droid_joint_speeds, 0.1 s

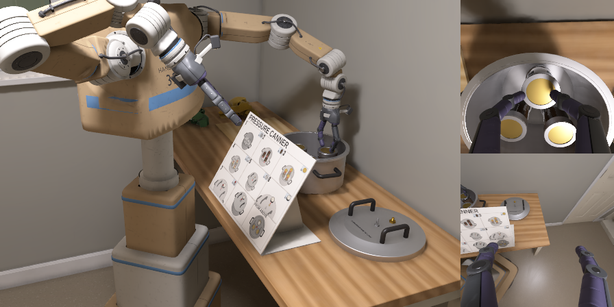R joints 18 107 23 141 -64 17 -143, 344 -339 467, 62 26 -74, 47 -88 9, 126, tips 0 -74 146, 0 74 147. L joints 89 26 -124 52 -62 19 -108, 481 373 124, -1 2 -100, 66 -75 -2, 41, tips 0 29 146, 0 -28 147. Torso joints 655. Base. Camera 646 -1271 801, -28 87 -40, 95 31 1

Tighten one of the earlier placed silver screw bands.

[-0.01, 0.01, 0.00, 0.00, 0.01, 0.00, 0.00, 0.00, 0.000, 0.000, 0.000, 0.000, 0.000, 0.000, -0.06, -0.06, -0.03, -0.10, 0.04, 0.02, -0.03, 0.54, 0.000, 0.000, 0.000, 0.000, -0.011, -0.002, 0.000, 0.000, 0.000, 0.00]
